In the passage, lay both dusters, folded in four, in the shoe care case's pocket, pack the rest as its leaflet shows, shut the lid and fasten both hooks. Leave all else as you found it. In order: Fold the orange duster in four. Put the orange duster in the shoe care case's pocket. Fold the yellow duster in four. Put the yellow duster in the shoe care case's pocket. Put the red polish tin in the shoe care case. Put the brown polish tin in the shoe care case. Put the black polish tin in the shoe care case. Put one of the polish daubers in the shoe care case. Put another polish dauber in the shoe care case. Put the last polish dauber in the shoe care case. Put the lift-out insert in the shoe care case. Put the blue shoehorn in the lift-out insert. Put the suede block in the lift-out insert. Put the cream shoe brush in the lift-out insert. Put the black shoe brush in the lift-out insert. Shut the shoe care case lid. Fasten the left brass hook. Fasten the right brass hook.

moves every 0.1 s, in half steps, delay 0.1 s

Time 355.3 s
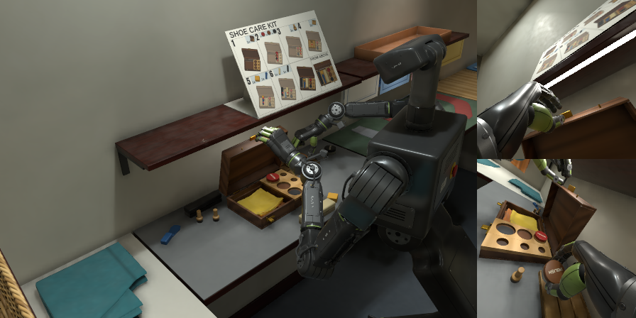C529 R548709625475596487406473480042t515516624i524574625m506573625r490543556l478542551e654663622 L512667585437522575524597492011t515466625i521440625m504440625r488440621l472438609e540713479

L495516503508502506500
L489506507505500504500
L486496514503500502500
L485492519503500502500
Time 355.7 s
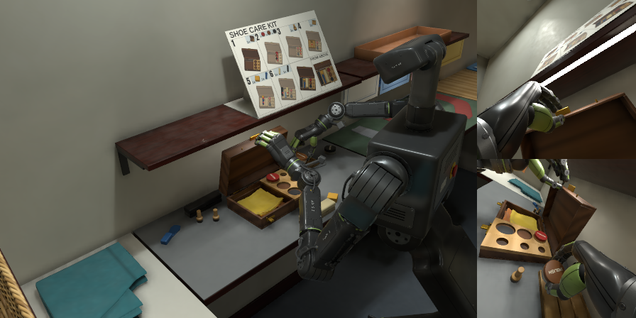C529 R548709625475596487406473480042t515516624i524574625m506573625r490543556l478542551e654663622 L510670587437515576520598497011t515466625i521440625m504440625r488440621l472438609e540714478

L482492519
L482492519t499500499
L482494519
L482494519
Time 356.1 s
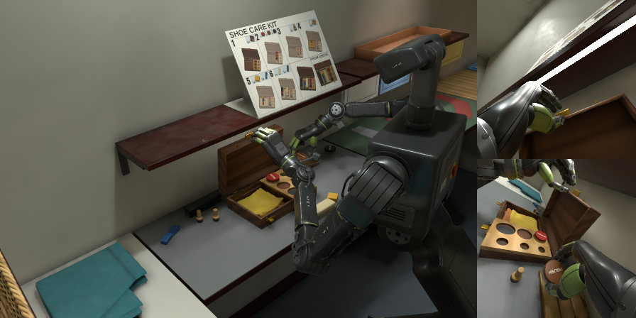C529 R548709625475596487406473480042t515516624i524574625m506573625r490543556l478542551e654663622 L506669592437514576520598498011t515466624i521440625m504440625r488440621l472438609e538711482

L482496519
L483496517
L485496516
L486496514
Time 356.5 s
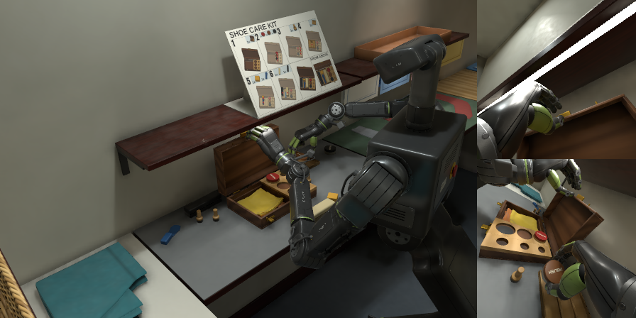C529 R548709625475596487406473480042t515516624i524574625m506573625r490543556l478542551e654663622 L502669597436514576520598498011t514467624i521440625m504440625r488440621l472438609e536709486

L487498513t501499500
L490500510
L492498507t501498501
L493498505
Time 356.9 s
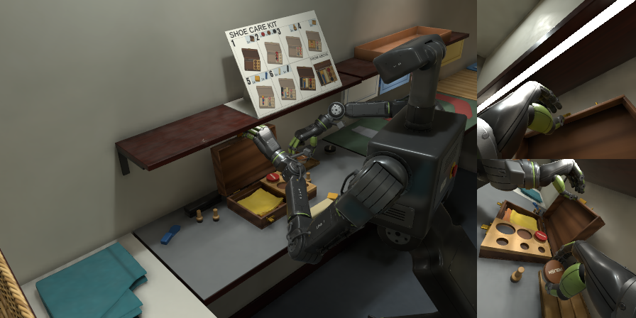C529 R548709625475596487406473480042t515516624i524574625m506573625r490543556l478542551e655663622 L500669600436514576520598498012t515467624i521440625m504440625r488440621l472438609e535707489

L496498502t501498500
hold
hold
Lt501498499
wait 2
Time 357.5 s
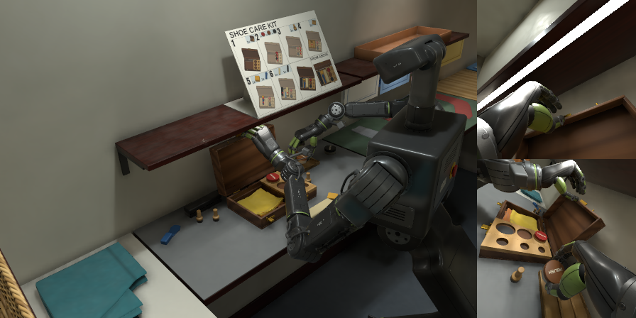C529 R548709625475596487406473480042t515516624i524574625m506573625r490543556l478542551e655663622 L499669601436514576520598498012t515467625i521440625m504440625r488440621l472438609e535707490

L501496496t501497499
Lt500499500
Lt500501500
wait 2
L503500487497500500500
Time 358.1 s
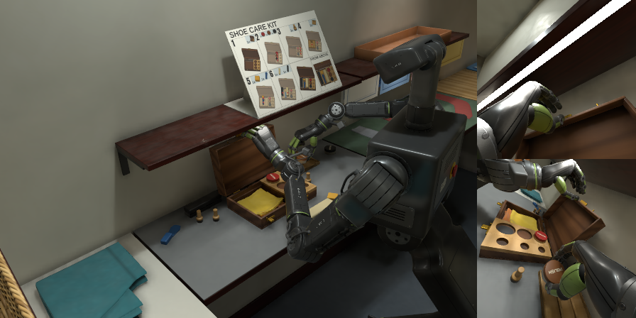C529 R548709625475596487406473480042t515516624i524574625m506573625r490543556l478542551e655663622 L499669601436514576520598498010t515466624i521440625m504440625r488440621l472438609e535707490

L508502473492502501500e496508476
R500496490 L514504457483502502500e495514458
R501496480501500498500 L516506441477504500500e495516445
R499498469501498496500 L511510435474504494500e487512439
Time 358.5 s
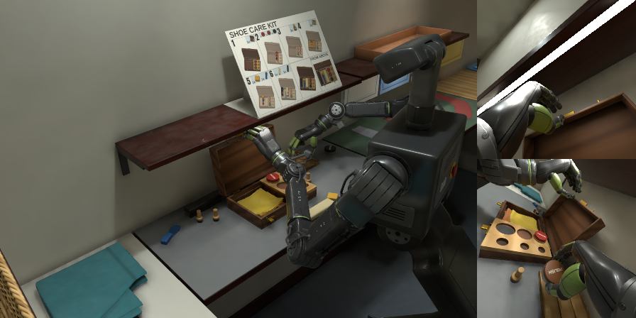C529 R548709624475596487406473480042t515516624i524574625m506573625r490543556l478542551e655663622 L501670596437519575519598491011t515466624i521440625m504440625r488440621l472438609e534709485

R497498459501496496500 L501514434473502492500e475502439
R496498451499496494500 L489520437473502486500e464492443
R497498449499498494500t502521496i499490498m499490497 L481524441472502480500e458484446
R496498451499498494500 L475524442473500479500e456476449
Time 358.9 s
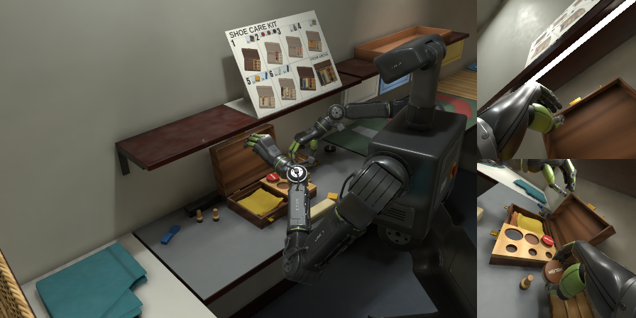C529 R547709616478597487406476478042t515516624i524574625m506573625r490543556l478542551e654663622 L501674582441538571525592471011t515466624i521440625m504440625r488440621l472438609e529709471

R493498451499496494500 L475522442475500477500
R486498453501496493500 L475524442475500477500
R478498457501498493500 L474526443473500479500
R470500461502498491500 L469526449473500479500
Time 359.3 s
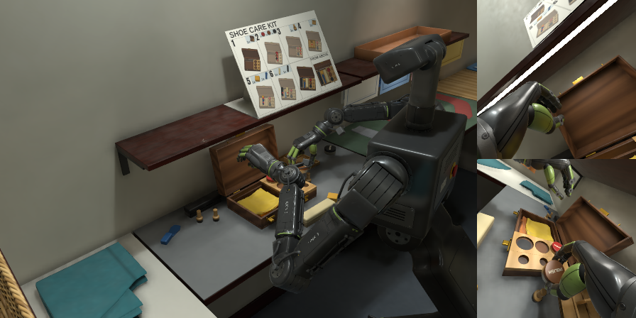C529 R545709606483598486405480476042t516516624i524574625m505573625r490543556l478542551e650664622 L496681569449561561539579454011t515466624i521440625m504440625r488440621l472438609e520704460

R466502463502496491500 L465528457473500476500
R465502464502498491500 L459536468473500476500e462460477
R466502463502498491500 L453540478475500477500e464460487
R466502465502498491500 L451540484475500477500
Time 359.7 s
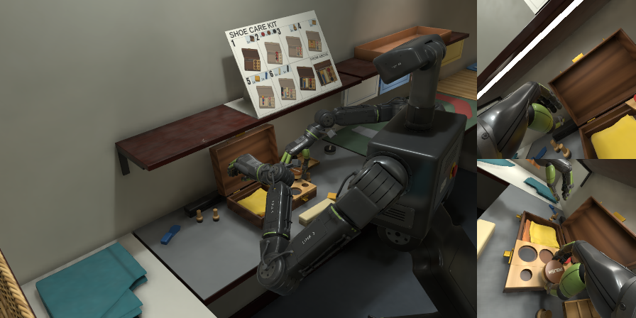C529 R538710598490599487404487474042t516516624i524574625m505573625r490543556l478542551e640666623 L489689560461580546551561439011t515466624i521440625m504440625r488440621l472438609e512696452

R469502468503498493500 L450540486475500477500
R473504473503498493500 L450542486475500477500
R476504478502498491500 L452542487473500479500
R481504485503500493500 L454540487475500480500
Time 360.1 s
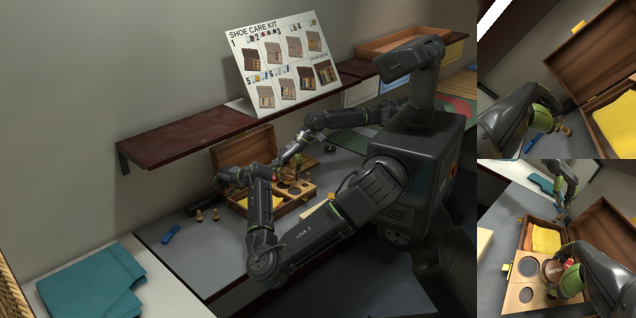C529 R531711591497599488404494472042t516516624i524574625m505573625r490543556l478542551e629668622 L478699556476593529560538429011t515466624i521440625m504440625r488440621l472438609e506689452

R488506490502500494500 L459536488478500480500
R493504492501500496500 L471526492484500485500
R495500496502500497500 L481516495491500493500
R497498498501500498500 L493506497494500498500
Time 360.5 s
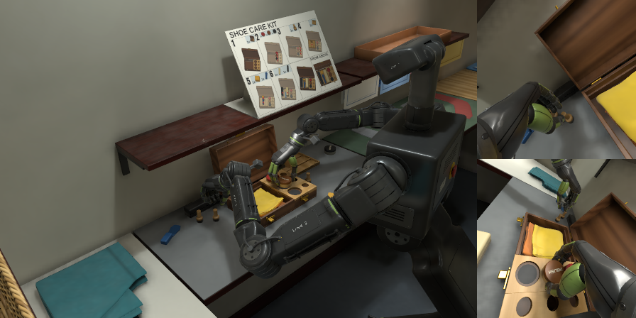C529 R528713589502599489404499472042t516516624i524574625m505573625r490543556l478542551e623669621 L469708553490599513564517425011t515466624i521440625m504440625r488440621l472438609e503684456

R500498497
hold
L501498498
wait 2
R503498500 L500498500
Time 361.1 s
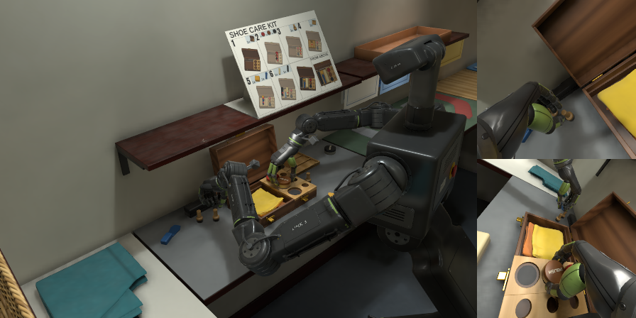C529 R527713589503599490404500472042t516516624i524574625m505573625r490543556l478542551e622669621 L468709553491599510564514424011t515466624i521440625m504440625r488440621l472438609e502684457

L502500501
R503498500
Rt500521496m500490498
hold
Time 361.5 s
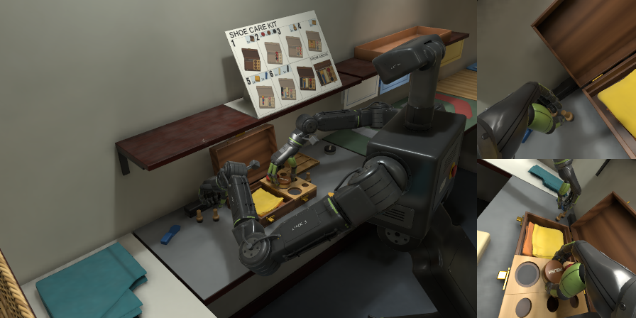C529 R528713589503599490404500472042t516516624i524574625m505573625r490543556l478542551e622669621 L468709553491599510564514424011t515466624i521440625m504440625r488440621l472438609e502684457

hold
R499498502
R498500503
R498500503
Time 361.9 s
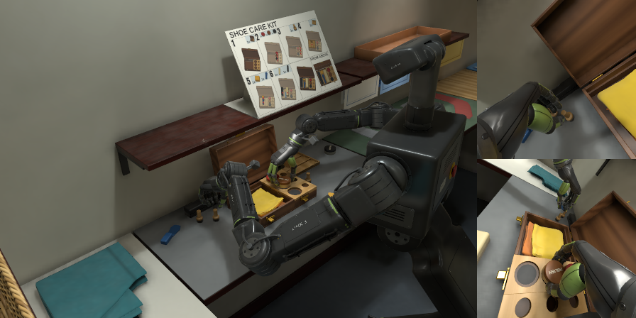C529 R527713590503599490404500472042t514517624i524574625m505574626r490543556l478542551e622669621 L468709553491599510564514424011t515466624i521440625m504440625r488440621l472438609e502684457

R500502503
hold
Rt503520496i499489498
hold
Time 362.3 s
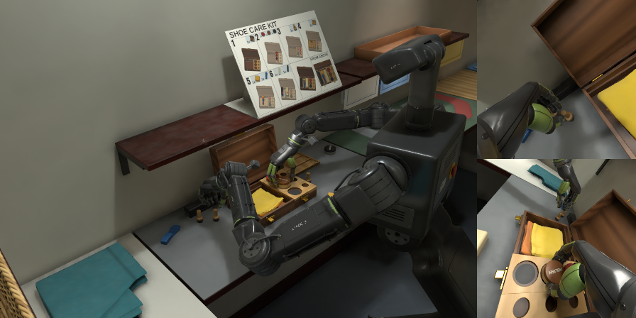C529 R527714590503599490404500472042t514517624i524574625m505574626r490543556l478542551e622669621 L468709553491599510564514424011t515466624i521440625m504440625r488440621l472438609e502684457

hold
R501500498
R501502498
R501504498
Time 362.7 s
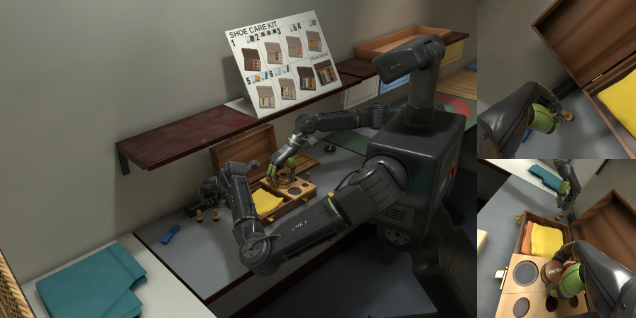C529 R527714590503599490404500472042t516516624i524574625m505573626r490543556l478542551e622669621 L468709553491599510564514424011t515466624i521440625m504440625r488440621l472438609e502684457

R501504498
R502504497
R502504497
hold
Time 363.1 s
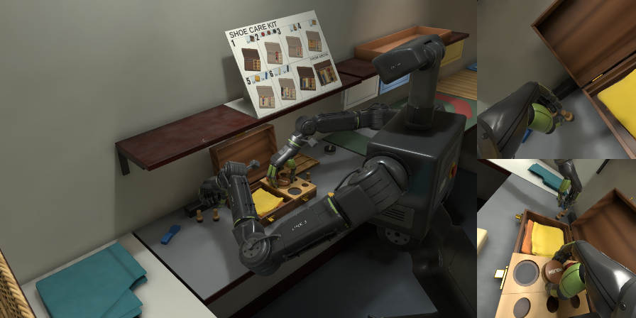C529 R527715590503599490404500472042t515516624i524574625m505573626r490543556l478542551e622670621 L468709553491599510564514424011t515466624i521440625m504440625r488440621l472438609e502684457

R501502498
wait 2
R501500498t500511499i499495500m500495499
R501498498t499500500i500501500m500500501
R503496500t500498500i500502500m500502500
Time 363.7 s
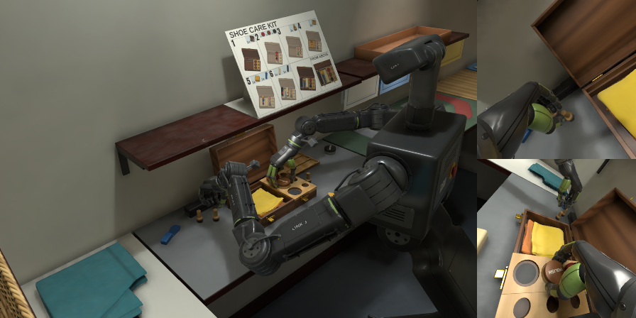C529 R527715590503599490404500472043t515516624i524574625m505573626r490543556l478542551e621670620 L468709553491599510564514424011t515466624i521440625m504440625r488440621l472438609e502684457

Rt500496500i500504500m500504500
Rt500495500i500506500m500509499r500499502l500499501 L501496498
Rt500496500r501496504l501497503
Rt500499500m501507499r500499505l500499503
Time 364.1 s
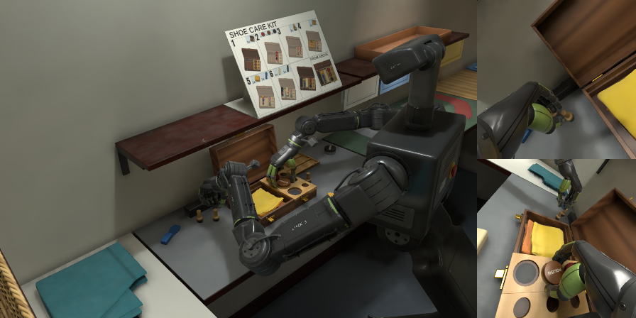C529 R527715590503599490404500472051t515512624i524579625m505578626r490543556l478542551e622670621 L468709553491599510564514424011t515466624i521440625m504440625r488440621l472438609e502684457

Rt500501500r500499503l500500504
Rr500501505l501499505
Rt500501500l501500503
Rl500500502
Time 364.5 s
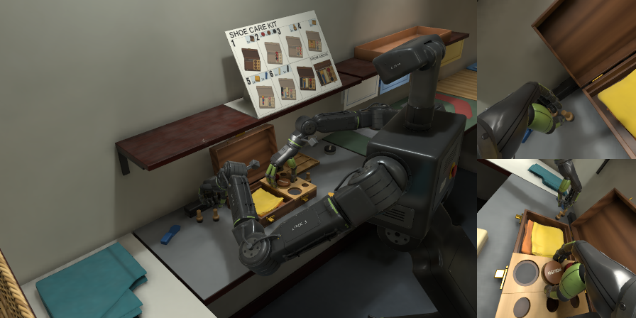C529 R527715590503599490404500472057t515511624i524581625m506584625r490541562l478540556e622670621 L468709553491599510564514424011t515466624i521440625m504440625r488440621l472438609e502684457

Rm501500500r500500502l500500502 Lt499505502i501493502m500497501r500501500
Lt499519503i501480503m500486503r501510492l502504498
Rm500499500r500499501 Lt500532502i502467502m501473503r502520474l506518487
Rr500499501 Lt501535498i502464497m502463500r502518458l507523470
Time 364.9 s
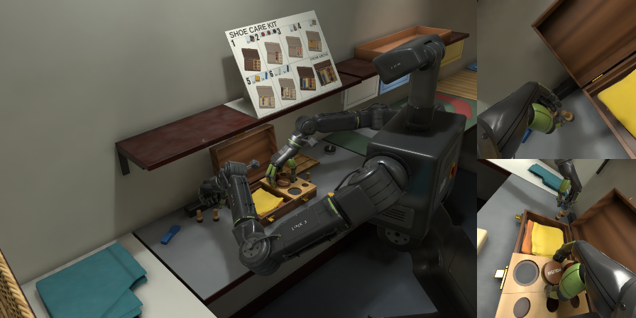C529 R527715590503599490404500472056t515511624i524582625m507584625r490541565l478540559e622670621 L468709553491599510564514424025t515473626i522431627m504435627r488443619l473439609e502684457

Rm499498500 Lt501528496i502475496r501509460l504516457
Lm502481497l501504467
Lt500507498m501491498r500499491
Rm500499501 Lr500500497l500499496
